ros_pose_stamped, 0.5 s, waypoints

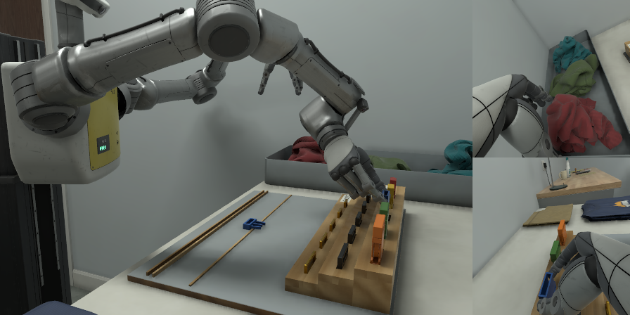R 744 -265 112, 64 -29 -71, -43 -90 -2, 23, tips 14 21 134, 16 71 135, 7 49 67, -11 46 60. L 591 326 294, 0 0 -100, -100 0 0, 104, tips 9 10 133, 25 -112 135, 6 -113 135, -11 -113 131. Base. Camera 490 -987 329, -3 98 -19, 100 3 0
right_pose: {position: {x: 0.7438, y: -0.2646, z: 0.1123}, orientation: {x: 0.901, y: -0.208, z: 0.372, w: 0.077}}
right_gripper: {position: 0.0232}
right_thumb: {thumb_x: 0.0136, thumb_y: 0.0208, thumb_z: 0.1344}
right_index: {index_x: 0.0162, index_y: 0.0713, index_z: 0.1354}
right_middle: {middle_x: 0.0072, middle_y: 0.0491, middle_z: 0.0671}
right_ring: {ring_x: -0.0109, ring_y: 0.0464, ring_z: 0.0600}
left_pose: {position: {x: 0.5911, y: 0.3258, z: 0.2936}, orientation: {x: 0.707, y: -0.707, z: 0.000, w: 0.001}}
left_gripper: {position: 0.1037}
left_thumb: {thumb_x: 0.0088, thumb_y: 0.0099, thumb_z: 0.1331}
left_index: {index_x: 0.0249, index_y: -0.1125, index_z: 0.1348}
left_middle: {middle_x: 0.0065, middle_y: -0.1126, middle_z: 0.1353}
left_ring: {ring_x: -0.0114, ring_y: -0.1133, ring_z: 0.1313}
base: {forward: 0.0000, left: 0.0000, turn_left: 0.000}

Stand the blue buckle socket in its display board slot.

right_pose: {position: {x: 0.7473, y: -0.2676, z: 0.1036}, orientation: {x: 0.904, y: -0.213, z: 0.363, w: 0.077}}
right_gripper: {position: 0.0081}
right_thumb: {thumb_x: 0.0117, thumb_y: 0.0309, thumb_z: 0.1324}
right_index: {index_x: 0.0172, index_y: 0.0621, index_z: 0.1332}
right_middle: {middle_x: 0.0072, middle_y: 0.0492, middle_z: 0.0669}
right_ring: {ring_x: -0.0109, ring_y: 0.0456, ring_z: 0.0607}
left_pose: {position: {x: 0.5912, y: 0.3258, z: 0.2936}, orientation: {x: 0.707, y: -0.707, z: -0.001, w: 0.001}}
